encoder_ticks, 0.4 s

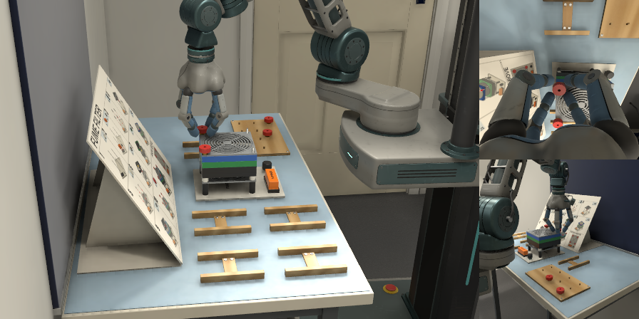R joints 50 -79 24 93 0 64 -109, 525 73 129, 0 0 -100, -75 67 0, 32, tips 0 -25 158, 26 0 157, 0 25 158, -25 0 157. Torso joints 548. Base. Camera 564 1417 696, -8 -90 -44, -100 9 1
2615,1149,2317,3101,2047,2776,808,32,0,-25,158,26,0,157,0,25,158,-25,0,157,548,0,0,2048

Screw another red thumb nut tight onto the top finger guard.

2611,1153,2314,3103,2049,2777,189,25,0,-19,158,22,0,157,0,19,158,-20,0,157,548,0,0,2048
